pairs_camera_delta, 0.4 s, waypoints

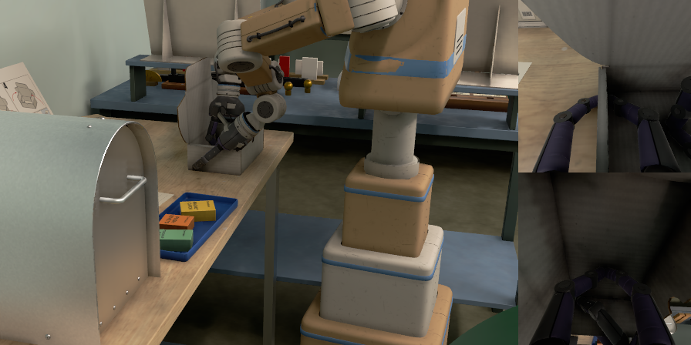R -91 -47 1825, -7 100 6, 98 8 -17, 0, tips 0 -5 144, 0 5 145. L -149 -23 1747, -74 55 39, 24 -32 91, 3, tips 0 9 144, 0 -11 145. Base. Camera 580, 2 -94 -33

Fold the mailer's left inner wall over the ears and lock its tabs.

R: position x=+4 y=+12 z=+6 rotation rx=+0.4 ry=+0.2 rz=-0.4 thumb thumb_x=+0 thumb_y=+6 thumb_z=-2 index index_x=+0 index_y=-11 index_z=-3 | L: position x=+1 y=+2 z=+0 rotation rx=+1.9 ry=-2.5 rz=+7.2 grip=-3 thumb thumb_x=+0 thumb_y=-9 thumb_z=-5 index index_x=+0 index_y=+18 index_z=-9 | base forward=+0 left=+0 turn_left=+0.0
